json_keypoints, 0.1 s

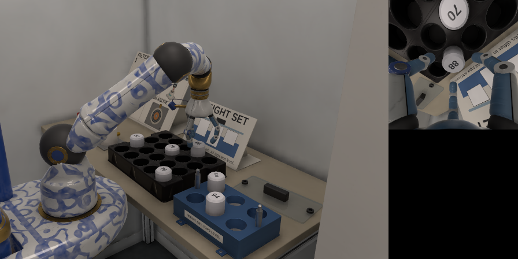R 545 27 110, 0 0 -100, 98 21 0, 78, tips 0 -46 147, 41 24 147, -41 23 146. Base. Camera -319 -881 673, 63 68 -39, 74 -68 2
{"arm": {"points": [544.5, 27.0, 230.1, 497.1, 16.9, 109.9, 592.4, 37.5, 110.2], "thumb": [0.0, -46.4, 146.5], "index": [40.8, 23.5, 146.7], "middle": [-40.5, 23.4, 146.3]}, "base": [0.0, 0.0, 0.000]}

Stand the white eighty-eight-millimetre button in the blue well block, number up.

{"arm": {"points": [544.0, 25.6, 212.8, 507.5, 17.9, 92.7, 581.4, 33.9, 93.0], "thumb": [0.0, -34.4, 146.5], "index": [30.8, 17.5, 146.7], "middle": [-30.5, 17.4, 146.3]}}
